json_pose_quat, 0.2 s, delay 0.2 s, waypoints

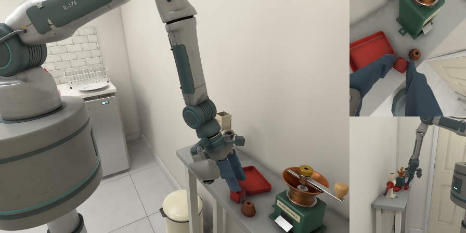R 479 -366 61, 18 -42 -89, -92 -40 1, 34. Camera 82 -718 520, 47 79 -39, 84 -54 -8
{"arm": {"position": [0.479, -0.366, 0.061], "rotation": [0.132, 0.813, -0.533, 0.194], "gripper": 0.034}}

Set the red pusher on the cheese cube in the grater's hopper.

{"arm": {"position": [0.480, -0.366, 0.062], "rotation": [0.131, 0.815, -0.529, 0.195], "gripper": 0.000}}
